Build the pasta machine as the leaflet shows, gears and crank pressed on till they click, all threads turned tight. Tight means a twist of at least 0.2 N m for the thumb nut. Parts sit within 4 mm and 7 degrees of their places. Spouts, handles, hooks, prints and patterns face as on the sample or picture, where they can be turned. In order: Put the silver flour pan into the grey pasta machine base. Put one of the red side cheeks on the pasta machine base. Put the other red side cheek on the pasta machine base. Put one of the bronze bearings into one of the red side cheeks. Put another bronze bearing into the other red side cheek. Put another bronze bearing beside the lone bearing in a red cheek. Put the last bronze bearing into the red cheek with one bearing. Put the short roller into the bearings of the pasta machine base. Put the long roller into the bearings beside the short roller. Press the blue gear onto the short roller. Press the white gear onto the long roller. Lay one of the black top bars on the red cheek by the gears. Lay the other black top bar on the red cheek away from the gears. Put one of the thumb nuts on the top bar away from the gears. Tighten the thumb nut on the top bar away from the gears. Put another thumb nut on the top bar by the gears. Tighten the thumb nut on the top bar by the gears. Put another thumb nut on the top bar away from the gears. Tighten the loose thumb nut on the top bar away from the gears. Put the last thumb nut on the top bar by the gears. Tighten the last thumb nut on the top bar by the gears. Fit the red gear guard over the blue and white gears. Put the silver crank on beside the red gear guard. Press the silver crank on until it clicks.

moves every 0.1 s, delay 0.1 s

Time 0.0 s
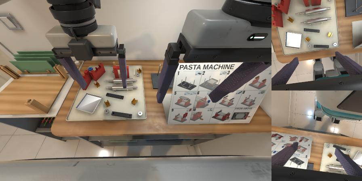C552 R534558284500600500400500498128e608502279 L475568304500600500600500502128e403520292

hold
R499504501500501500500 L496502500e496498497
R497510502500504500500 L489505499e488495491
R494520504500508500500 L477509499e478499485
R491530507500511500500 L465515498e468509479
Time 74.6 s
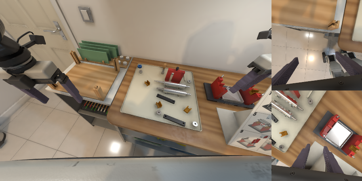C552 R615592317501600500597499525046e637533246 L428589302500600500600500502128e370534256

R450506491500484501500
R450506491499484501500
R450508490499485501500
R453515491500486501500
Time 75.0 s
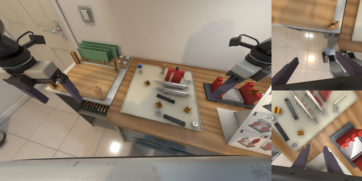C552 R593594313501600500588499548046e635530252 L428589302500600500600500502128e370534256

R458523492500487501500e491493521
R470532495499490501500e492498519
R482538498500494501500
R492533499500497501500
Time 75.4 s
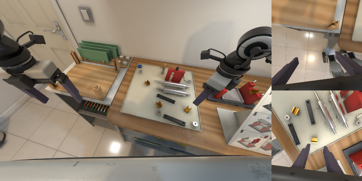C552 R575604310501600500577499564046e631528262 L428588302500600500600500502128e370534256

R498521499
R500509500
hold
hold
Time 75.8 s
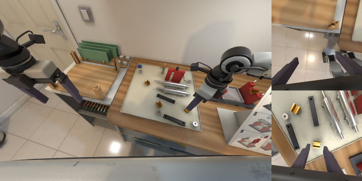C552 R573614309501600500575500566046e630530264 L428588302500600500600500502128e370534256

R500500500
hold
R500504500
R500511500500501500500
R500518500
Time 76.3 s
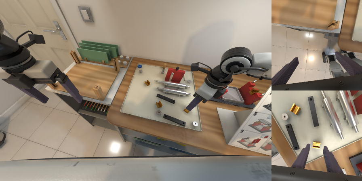C552 R573614309500600500575500566046e631531264 L428588302500600500600500502128e370534256

R500524500
R500524499
R500517500
R500510500
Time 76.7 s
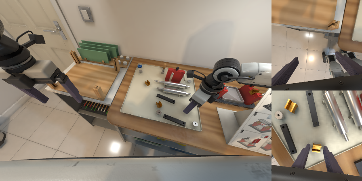C552 R573624309500600500576500565046e630534266 L428588302500600500600500502128e370534256

hold
hold
hold
R500500500500500500460
R500500500500500500460
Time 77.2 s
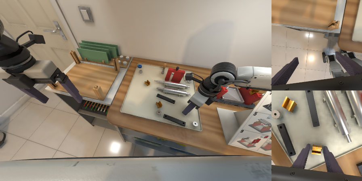C552 R573626309500600500576500565046e630534267 L428588302500600500600500502128e370534256

R500500500500500500460
hold
hold
R500500500500500500472
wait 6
R500493500
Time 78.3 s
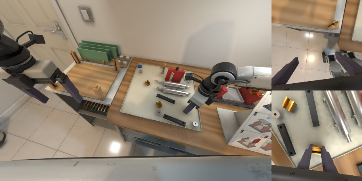C552 R573626309500600500576500565029e630534267 L428588302500600500600500502128e370534256

R500483500
R502470502500502500500e503488493
R507461505500504500500
R517465511500509500500
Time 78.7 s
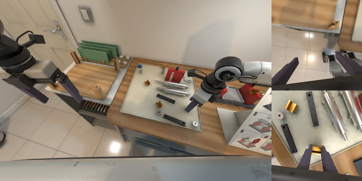C552 R573619309500600500577500564029e630532265 L428588302500600500600500502128e370534256

R527475517500514500500
R532485521500516500500
R532491522500517500500
R532493522500518499500
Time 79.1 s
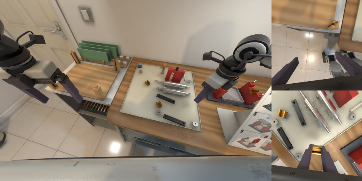C552 R583608316500600500587500549029e633530260 L428588302500600500600500502128e370534256

R533494521500517499500
R533494521501517499500
R533494522501517499500e498495503
R533494522500517499500
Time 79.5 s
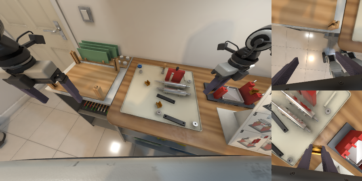C552 R598605325500600500597500524029e633531259 L428588302500600500600500502128e370534256

R532493522500517500500
R532494521501517500500
R533494521501517499500
R532494521500517499500
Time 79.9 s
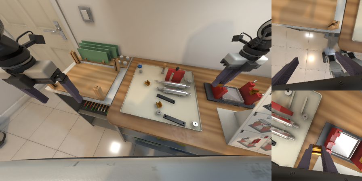C552 R612602335500600500600500498029e631529262 L428588302500600500600500502128e370534256

R528495519500515499500
R519502513501510499500
R510508507501505499500
R504506503
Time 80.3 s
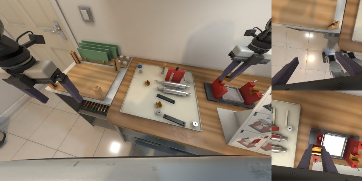C552 R623600342500600500597500478029e628529268 L428588302500600500600500502128e370534256

R501502501500501500500
hold
hold
R500501499501500500500
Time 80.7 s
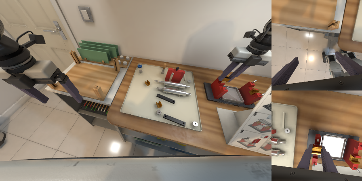C552 R625603344501600500597500474029e628529269 L428588302500600500600500502128e370534256

R500504499
R500506500
R500507500
R500507500
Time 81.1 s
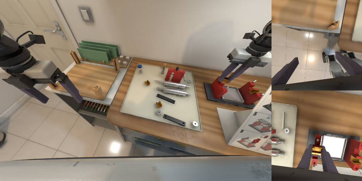C552 R625604343501600501597500474029e628530268 L428588302500600500600500502128e370534256

R500508499
R500512499
R501515498
R501515498
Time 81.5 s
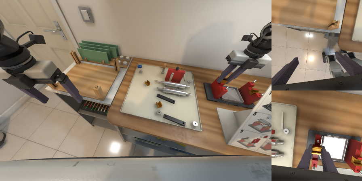C552 R625606344501600502597500474029e629531268 L428588302500600500600500502128e370534256

R501514498
R501512498
hold
hold
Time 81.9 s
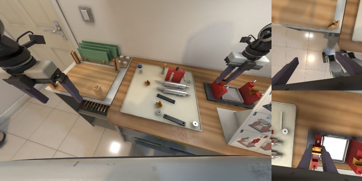C552 R625608344501600502597499474029e629531268 L428589302500600500600500502128e370534256

hold
R501513497
R500516497
R501518497
R501518497498500501500
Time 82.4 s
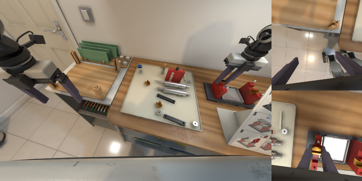C552 R625609344501600502597499474029e629532268 L428588302500600500600500502128e370534256

hold
hold
hold
hold
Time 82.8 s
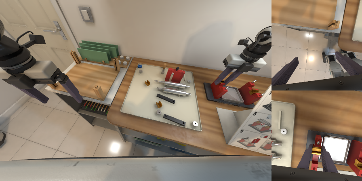C552 R625611344500600502597500474029e629532269 L428589302500600500600500502128e370534256

R500507498
R500502499499501500511
R500501499
R500500499499500500500
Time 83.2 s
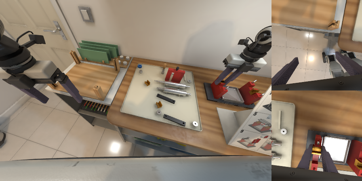C552 R625611344501600501597500474029e628532269 L428588302500600500600500502128e370534256

hold
hold
hold
R500492500e499493501
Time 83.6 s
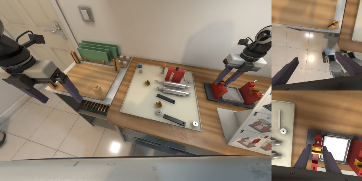C552 R625611343501600500597499474040e628532269 L428588302500600500600500502128e370534256

R499483500500499500500
R493475498500496500500
R487473496500491500496
R480484494500486500500
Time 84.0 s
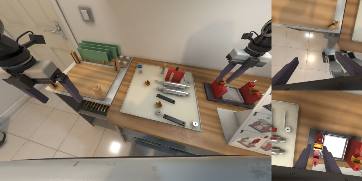C552 R623602343501600500598499478040e628529268 L428588302500600500600500502128e370534256

R475498493500483500500
R473504492500482500500
R473505492499481500500
R472505492499481500500
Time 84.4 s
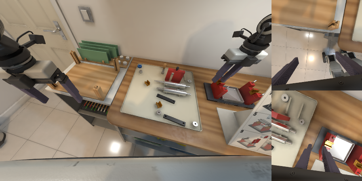C552 R612601339501600501600499504036e629528266 L428588302500600500600500502128e370534256

R472505492500482501500
R473505492500482501500
R473505491499481500500
R472505492499481500500
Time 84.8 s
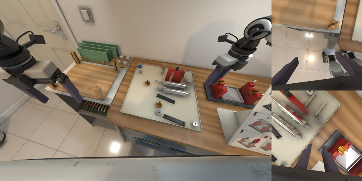C552 R600603336501600500595499533036e629528267 L428588302500600500600500502128e370534256

R472505492500481500500e497496504
R472505492500481501500
R473504492500482501500
R473505492500482500500
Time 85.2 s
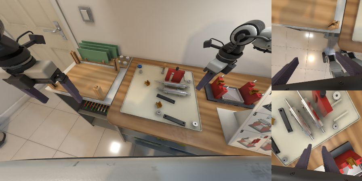C552 R589605333501600500583499556036e627527269 L428588302500600500600500502128e370534256

R472505492500481500500
R472505491499481501500
R473505491499482501500
R473505492500482500500
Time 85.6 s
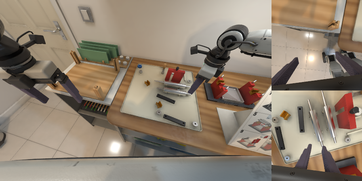C552 R577607329501600500564499577036e625528273 L428588302500600500600500502128e370534256

R472504492500481500500
R472504492500481500500
R473505492500482500500e490497512
R473505492500482501500e489496512
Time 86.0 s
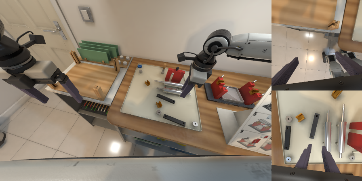C552 R563609325501600500536499593036e621528278 L428589302500600500600500502128e370534256

R473505492500481501500
R473505492500481500500
R472504492500481500500
R472504491499482500500
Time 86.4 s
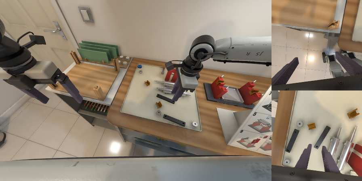C552 R551612321501600501508499600036e615527284 L428589302500600500600500502128e370534256

R473505492500482500500
R473505492500482501500
R475504492500483501500
R481503494500487500500
